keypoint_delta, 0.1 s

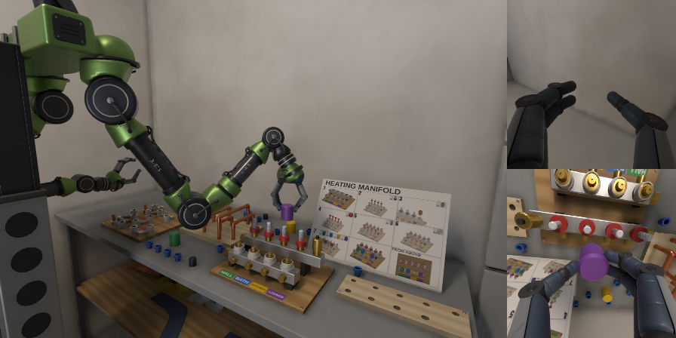R 119 277 869, -4 100 2, -92 -5 38, 33, tips 0 -25 144, 12 26 146, -12 26 146. L -561 197 1236, 50 -47 73, 26 88 38, 44, tips 0 31 145, 12 -30 147, -12 -30 147. Base. Camera 481, 0 17 99, 100 0 0

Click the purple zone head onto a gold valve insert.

R493481432486499506513501494t500528488i500477492m500476491 L500500500501504502498496498t500500500i500500500m500500500
